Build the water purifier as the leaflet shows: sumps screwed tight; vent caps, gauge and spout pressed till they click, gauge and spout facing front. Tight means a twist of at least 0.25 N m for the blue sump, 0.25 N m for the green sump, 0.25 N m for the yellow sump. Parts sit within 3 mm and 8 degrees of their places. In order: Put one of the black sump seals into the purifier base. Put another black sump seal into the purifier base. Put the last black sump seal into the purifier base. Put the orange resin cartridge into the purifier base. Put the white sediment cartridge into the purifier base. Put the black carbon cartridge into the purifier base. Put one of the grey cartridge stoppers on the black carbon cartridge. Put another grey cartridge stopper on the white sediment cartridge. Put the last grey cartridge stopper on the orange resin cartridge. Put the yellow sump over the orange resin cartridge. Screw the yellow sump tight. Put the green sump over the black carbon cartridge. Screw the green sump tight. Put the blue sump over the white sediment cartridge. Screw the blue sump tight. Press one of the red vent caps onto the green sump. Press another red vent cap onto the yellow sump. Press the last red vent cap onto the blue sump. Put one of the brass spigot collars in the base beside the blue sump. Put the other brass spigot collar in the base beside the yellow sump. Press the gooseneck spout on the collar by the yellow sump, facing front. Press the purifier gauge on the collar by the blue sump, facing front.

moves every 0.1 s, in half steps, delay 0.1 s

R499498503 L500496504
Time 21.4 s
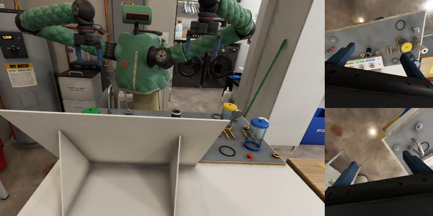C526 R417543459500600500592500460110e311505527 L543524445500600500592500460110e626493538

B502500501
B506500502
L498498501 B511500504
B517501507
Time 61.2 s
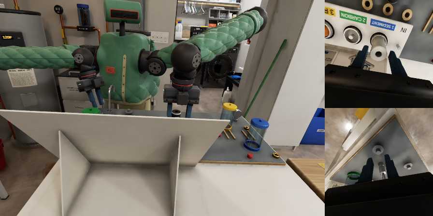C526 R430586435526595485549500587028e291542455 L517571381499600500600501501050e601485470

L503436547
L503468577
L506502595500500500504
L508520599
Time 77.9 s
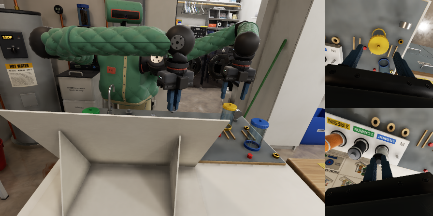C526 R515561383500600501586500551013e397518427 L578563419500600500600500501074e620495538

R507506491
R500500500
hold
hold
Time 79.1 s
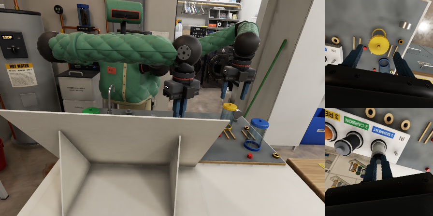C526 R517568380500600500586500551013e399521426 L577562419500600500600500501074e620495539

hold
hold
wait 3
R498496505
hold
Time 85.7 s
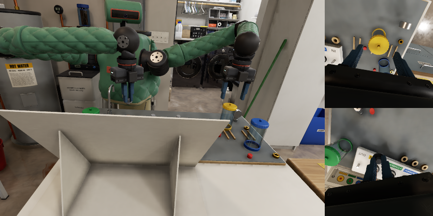C526 R471564400500600501582500558013e349520429 L577562419500600500600500501074e620495538

R513484409498510501500
R510492428497508499500
R505504456
R502506480
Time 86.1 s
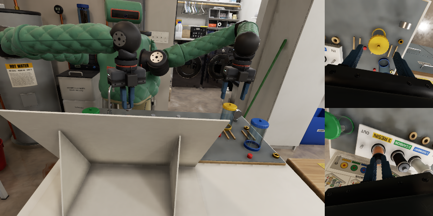C526 R474562382500600501586500551013e356520427 L578563419500600500600500501074e620495539

R499502494498500501500
hold
hold
R501504502 L499510503500498500500
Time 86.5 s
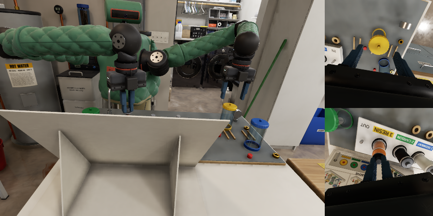C526 R474563380500600500586500551013e357520427 L577562419500600500600500501074e620495539

R501512502 L499526503
R499516503 L499540503
R499514503 L499544503
R499510503 L497534503
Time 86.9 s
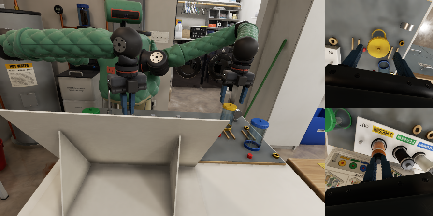C526 R474566380500600500586500551013e357522427 L578568419500600500600500502074e620495538

R499508503 L497520503
R497504503 L499506503
Re508502499 L499500503
hold
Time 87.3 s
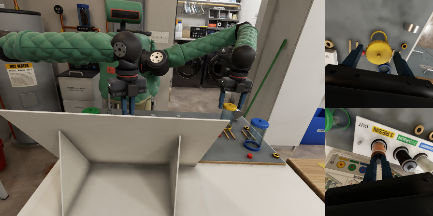C526 R474568380500600500586500551013e357522427 L578574419500600500600500502074e621496537

hold
L499498503500500500460
L499496503500500500460
L499496503500500500460
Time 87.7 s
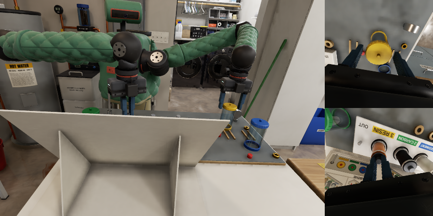C526 R474568380500600500586500551013e357522427 L577574419500600500600500502074e621496537

L499496503499500498460
L497496503499500498490
L497496503500500500490
L499496503500500500490
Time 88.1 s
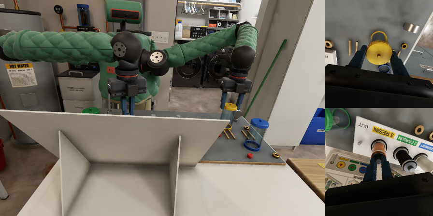C526 R474568380500600500586500551013e357522427 L577574419500600500600500502057e621496537

hold
hold
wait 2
R499498503500502500512
hold
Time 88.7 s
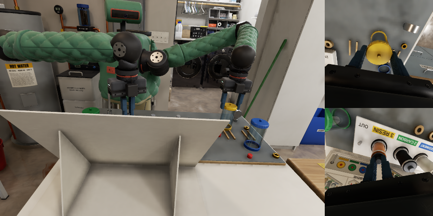C526 R474568380500600500586500551013e357522427 L577574419500600500600500502057e621496537

hold
hold
R497488503 L499486503498498501500
R497472503 L496466502498494501500
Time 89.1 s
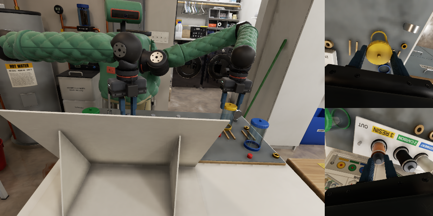C526 R474568380500600500586500551025e357522427 L577573419500600500600500502057e621496537

R479458507 L487440499500486500500
R449452513 L473414494500476500500
R422454516499500498540 L453404487500466500500
R408468520500500500540 L435414480500460500500
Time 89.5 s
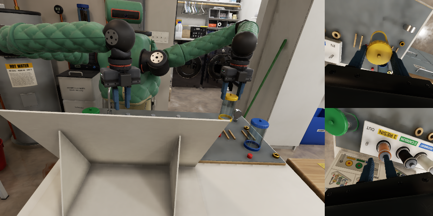C526 R467560381500600500586500551025e352519428 L574560418500600500599500516057e620494537

R399476519500500500540 L420426471500456500500
R402482520500500500540e422498527 L411440466501450502500
R407486521500500500522 L408454468501446502500e484478413
R411486521 L409464470498446501500e479470415
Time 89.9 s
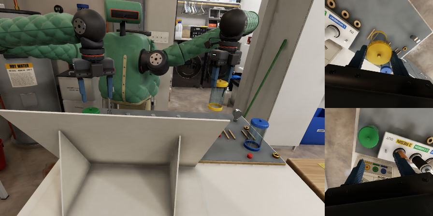C526 R446556385500600499586500551074e333517434 L556545411500600500587500549057e617488525

R411486521 L410472469498444501500e471462417
R408486520 L409476470499440503500e468468411
R410488519 L406480469499436503500e454450418
R420490517 L401484466498434501500e436430421
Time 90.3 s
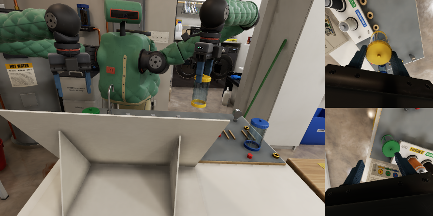C526 R427553389500600499586500551074e316517442 L537540404500600500558500582057e611480509

R429490517 L393486463498432501500e416414421
R448492511 L393488463499434503500
R469494509 L395488462499436503500e407428420
R487496506 L394490461498440501500e418454411
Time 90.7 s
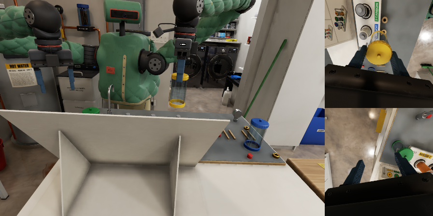C526 R414552391500600499586500551074e304518449 L514538395500600500511500599057e595462495

L397494462498448501500e431476405
L397494462499454503500e433488405
L398494465501460502500e426486410
L406494469500466500500e433494415
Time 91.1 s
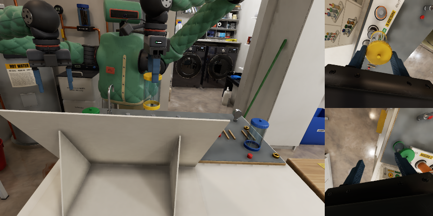C526 R413552391500600499586500551074e303518450 L491537386500600500473499596057e579454478

L415496473498472501500e440500421
L439504480498480501500e451500442
L465506489498488501500
L486502497
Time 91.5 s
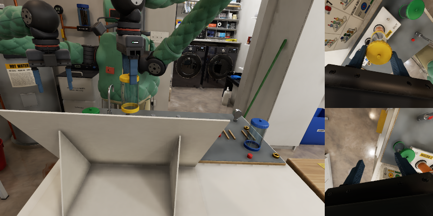C526 R413552391500600499586500551074e303518450 L476538380500600500455500589057e568452465

R500496504 L496498502
hold
L497496503500500500500
hold
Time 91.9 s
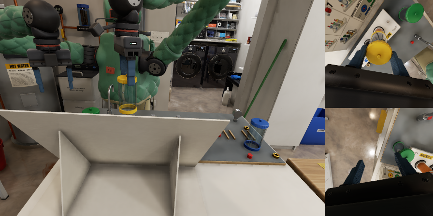C526 R413552391500600499586500551074e303518450 L475538380499600500454500589057e566452464

hold
hold
R499498503
hold
L499496503
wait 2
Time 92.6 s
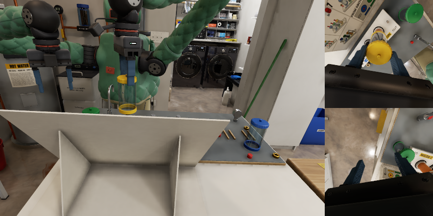C526 R413552391500600499586500551074e303518450 L475538380499600500454500589057e566452464

L499506503
L500514504
L500524504
L499530503
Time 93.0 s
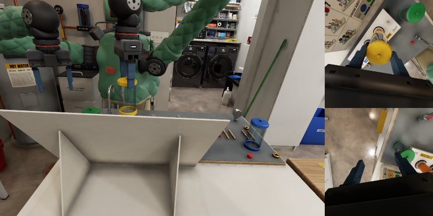C526 R413552391500600499586500551074e303518450 L475542380499600500454500589057e566452463

L499540503
L499548503
L499554503
L499554503
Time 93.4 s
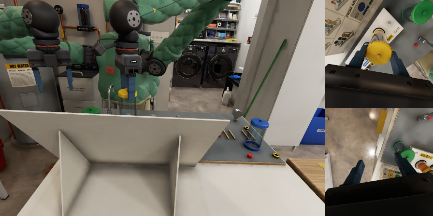C526 R413552391500600499586500551074e303518450 L475553380499600500454500589057e565454460

L499544503
L497534503
L497522503
L499514503
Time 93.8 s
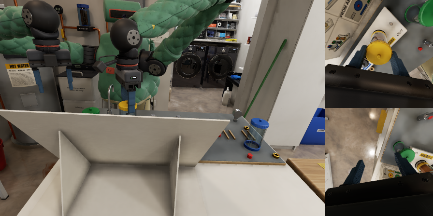C526 R413552391500600499586500551074e303518450 L474561380499600500454500589057e564456457

L499508503
L499504503500504500500
L499500503500526500500
L499496503500552500500
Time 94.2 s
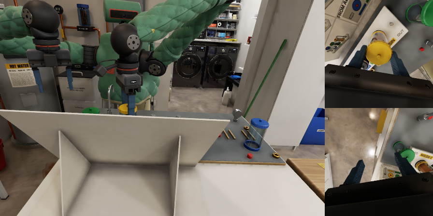C526 R413552391500600499586500551074e303518450 L475563380499600500458500591057e564456456

L499496503500580500500e528552464
L499498503500602500500
R499496503 L498498501498608501500
L498498501500610500500
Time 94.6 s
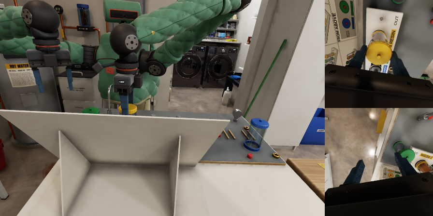C526 R413552391500600499586500551074e303518450 L475563380500600500519500598057e571465452

L498498501501612502500
L498498501501608502500e521556467
L498498501500610500500
L499498503500608500500
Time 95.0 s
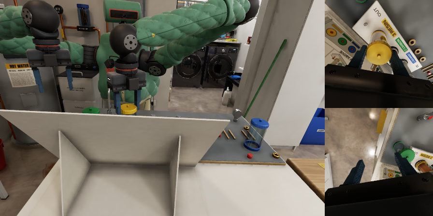C526 R413552391500600499586500551074e303518450 L474563380500600500591500542057e578478446

L499498503500608500500e510544472
L497498503500608500500
L499498503500610500500
L499498503500608500500e502540475
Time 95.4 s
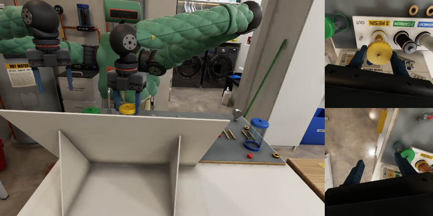C526 R413552391500600499586500551074e303518450 L474563380500600500593500463057e582485444

L497498503500612500500
L499498503500610500500
L499498503500610500500e500530480
L499498503500608500500
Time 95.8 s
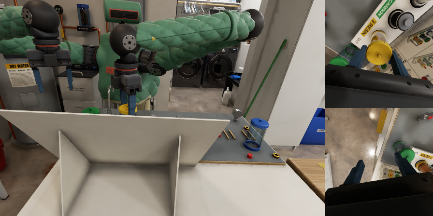C526 R413552391500600499586500551074e303518450 L474563380500600500534500406057e584492441

L499498503500608500500e498530479
L499498503500608500500
L499498503500608500500e498528481
L499498503499610498500
